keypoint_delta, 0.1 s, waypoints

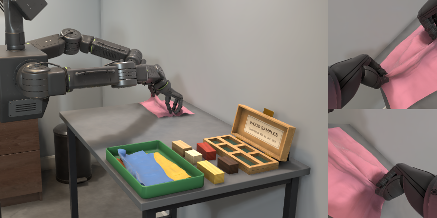R 53 597 1959, 2 100 0, 91 -2 42, 0, tips 13 26 104, 19 38 104, 3 39 106, -11 38 102, -24 40 91. L -32 567 2115, 2 100 1, -92 2 -38, 0, tips 15 -32 104, 18 -43 106, 4 -44 103, -11 -38 102, -23 -40 92. Base. Camera 1412, 0 29 96, 100 -2 0

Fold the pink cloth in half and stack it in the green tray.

R500489500500501500500501500t501519493i497490495m501494496r500500500l500501500 L500500500495500498504500501t503468481i496523488m499503498r500500500l499499500 B500501500
